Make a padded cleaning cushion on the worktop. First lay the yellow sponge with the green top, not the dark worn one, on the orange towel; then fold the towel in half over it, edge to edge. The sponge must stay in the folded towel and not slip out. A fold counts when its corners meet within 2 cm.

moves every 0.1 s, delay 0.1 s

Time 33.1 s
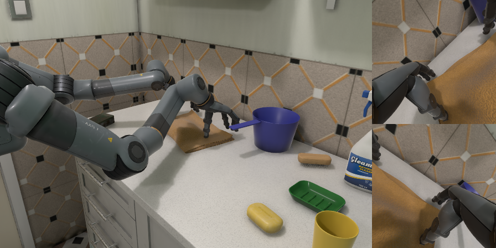C524 R533612492509599505587490548088t517493623i528595627m506600625r483600621e466589401 L503612541509599505413510452090t517507623i528400625m506400625r483400621e391579505

hold
R499497500 L499497500
R499493499 L499494500
R499487499 L500489499e500495505
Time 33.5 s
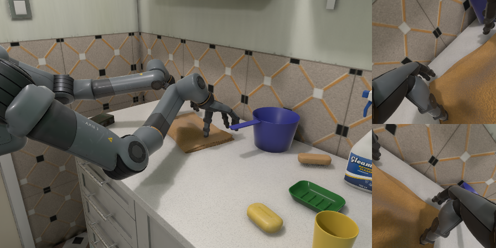C524 R532611492509599505587490548088t517493623i528595627m506600625r483600621e466589401 L503611541509599505413510452090t517507623i528400625m506400625r483400621e391579505

R498482500499500502500 L500482498499500501500
R494480500498500503500e507491504 L499480497498500503500
R490481500498500504500 L499481494498500504500
R489486499498500504500 L499485491498500504500
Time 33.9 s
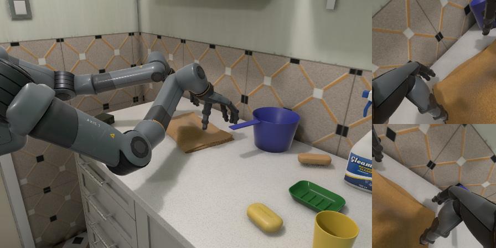C524 R530604492506600503587493548088t517493623i528595627m506600625r483600621e468587402 L503604540506600503413507451090t517507623i528400625m506400625r483400621e392576506

R489490500498499503500 L499489491498500503500
R492494499498500502500 L498494493499500503500
L499497497
R499500500500500501500
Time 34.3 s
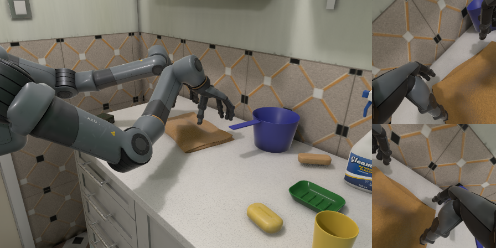C524 R526600492502600501587498549088t517493623i528595627m506600625r483600621e469585403 L502600537501600501413502452090t517507623i528400625m506400625r483400621e394574506

hold
hold
R500510500 L500510500
R500520500 L499520500
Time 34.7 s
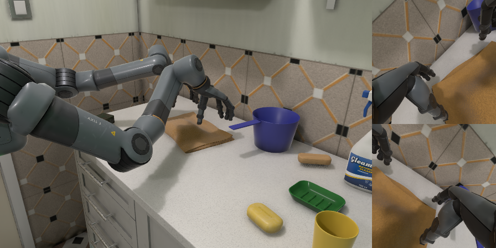C524 R526600492501600501587498549088t517493623i528595627m506600625r483600621e469585403 L502600537501600501413502452090t517507623i528400624m506400625r483400621e394574506

R500525500 L500526499
R500525500 L500525499
R500523500 L500522499
R500516500 L500516499
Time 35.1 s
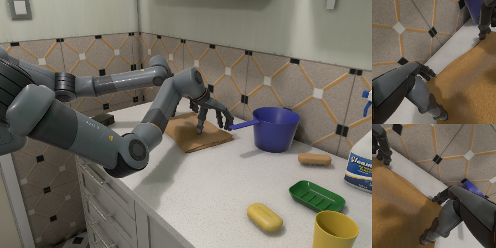C524 R526611492501600501587499549088t517493623i528595627m506600625r483600621e466588402 L502611537501600501413501451090t517507623i528400624m506400625r483400621e393577505

R499512500 L500512499
R499509499 L499509500
R500505499 L499505501
R501503499i501505498 L499504502
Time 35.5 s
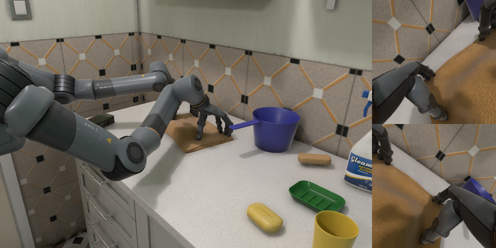C524 R526616492501600501587498549088t517493623i528596626m506601625r483600621e465590401 L502615536502600501413502451090t517507623i528400624m506400624r483400621e393578503

R503502498t499500500i501506497 L498504504
R504502496i501506496 L497504505
R503502495i501507495 L496504506
R503502496i501506495 L496504507m500501500
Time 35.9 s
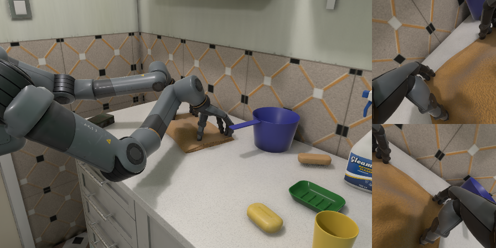C524 R527616491501600501587498549090t518493623i528600625m506601625r483600621e465590400 L502615537502600501412502452091t518507623i528400624m506400624r483400621e393578504

R502502497i500504498m500499500 Lt498499500
Rt498501500i500499502 Lt497499500
Ri500496503 Li500501501
hold
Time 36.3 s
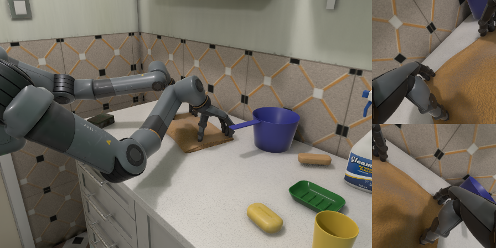C524 R527616490501600501587498549092t517493624i529604623m506600625r483600621e465590400 L501615538502600501413502452091t518507623i528400624m506400624r483400621e393579504

Lt497498501
R501495500t498500500 L498498503
R501487500m500499499 L499489503t497498501
R501476500 L499478502t497499500
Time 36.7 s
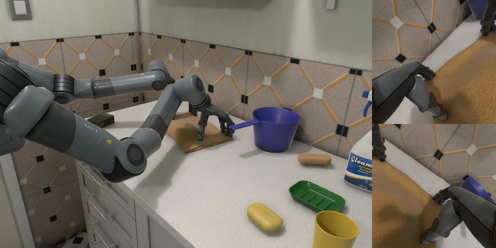C524 R527614490501600501587499549090t516494623i528600624m506600625r483600621e466590400 L501614538501600501413502451089t516506624i528401625m506400624r483400621e392579504

R500467500t501500500m500501500 L500468500t499500500
R496459497 L496460498t501501500i500499499
R491455493 L490454496
R484455489 L482455493499499500500t502501500
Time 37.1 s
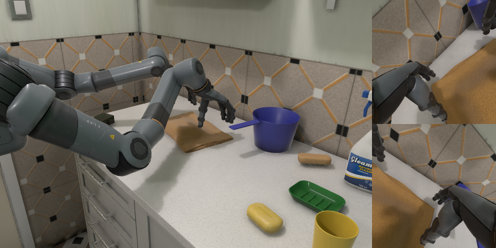C524 R527599489501600501587498549090t516494624i528600624m506600624r483600621e468587402 L500599538502600501413502451089t515506624i528401625m506400624r483400621e393575507

R478459484e505497495 L475459490e486500512
R477467483 L473467490500500500500
R480476485 L477476491
R485484488 L483485493
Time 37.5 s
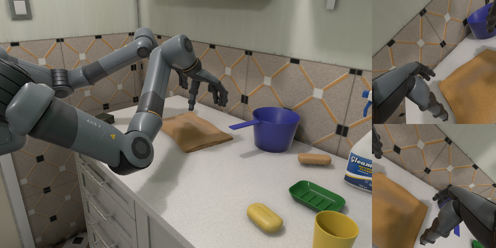C524 R518583482502600501587498549090t516494623i528600624m506601625r483600621e470586400 L489583534502600501413503451090t517507624i528400624m506400624r483400621e388575511

R489489491 L488489495
R494494495 L493494497
L497497499
R500499500
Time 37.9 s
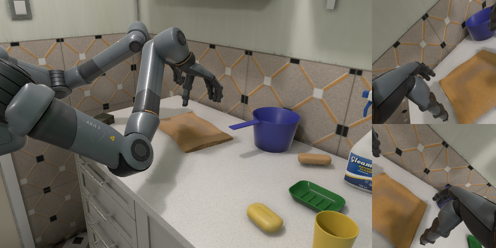C524 R514579479502600501587498549090t516494623i528600624m506601625r483600621e469586399 L485579532502600501413502451090t517507624i528400624m506400624r483400621e385577513

hold
hold
hold
hold
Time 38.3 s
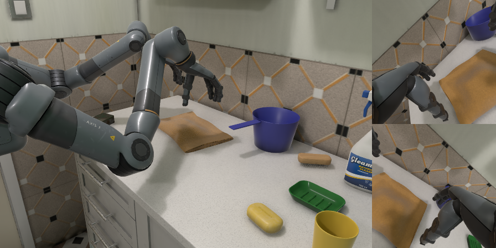C524 R514578479501600501587498549090t516494623i528600624m506601625r483600621e470586399 L485578532502600501413502451090t517507624i528400624m506400624r483400621e385576513

hold
hold
hold
hold
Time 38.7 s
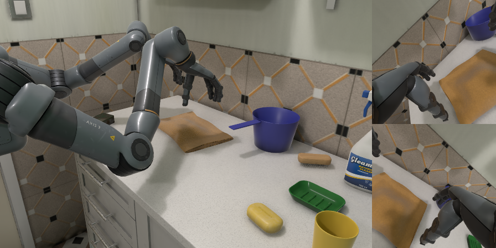C524 R514578479501600501587498549090t516494623i528600624m506601625r483600621e470586399 L485578532502600501413502451090t517507624i528400624m506400624r483400621e385576513

hold
hold
hold
hold
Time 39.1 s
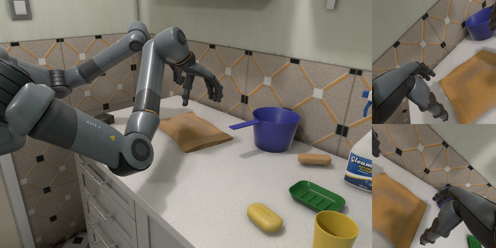C524 R514578479501600501587498549090t516494623i528600624m506601625r483600621e470586399 L485578532502600501413502451090t517507624i528400624m506400624r483400621e385576513

done
